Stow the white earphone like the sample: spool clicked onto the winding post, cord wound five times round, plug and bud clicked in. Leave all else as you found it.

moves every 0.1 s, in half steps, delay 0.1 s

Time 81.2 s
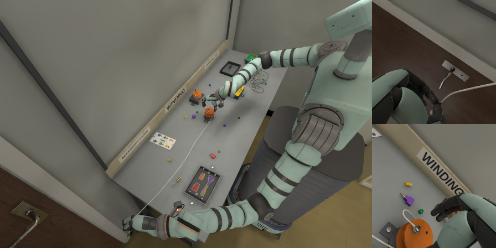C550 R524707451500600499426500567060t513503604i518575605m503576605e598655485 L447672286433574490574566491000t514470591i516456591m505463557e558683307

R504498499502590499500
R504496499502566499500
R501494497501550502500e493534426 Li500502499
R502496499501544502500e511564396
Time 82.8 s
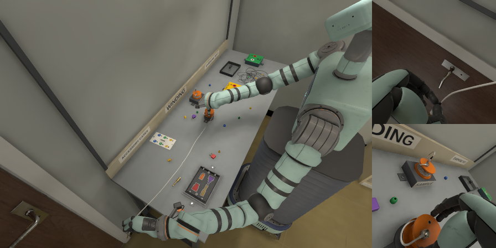C550 R524712451500600501512499599055t513506604i518573605m503575605e592668452 L447673286433574490574566491000t514470591i516456592m505463557e558683307

Ri500495500m500495500 L501502497
R503496501t500502500i500499500m500500499 L501504497
R503496501500496500500t500504500i500498500 L501506497
R503496501500474500500e504496535 L501516497e499502504
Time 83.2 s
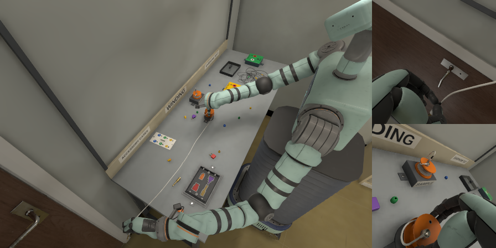C550 R524712451500600500512500599050t513508604i518571605m503571605e592668452 L446675285433574490574566491000t514470591i516456592m505463557e558683306

R503496501500450500500t500505500i500497500m500499500 L501526497500502500500e501502504
R505498502500426500500 L501534497
R504498501500408500500 L504536499499502498500
R504498501499400498500 L506528504
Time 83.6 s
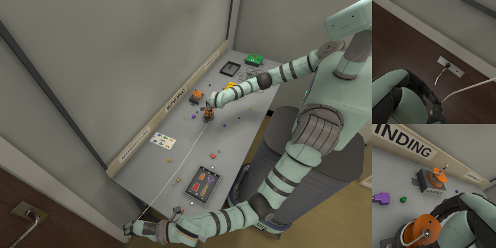C550 R524712451500600501478499597050t513508604i518571605m503571605e595668464 L446681285433574491574566491000t514470591i516456592m505463557e559684307

R503496501499398498500 L507518508
R501496502497400499500 L507510512499502498500
R503496501497400499500 L508504516
R503496501498398501500e524450568 L510502516501502497500t500496497
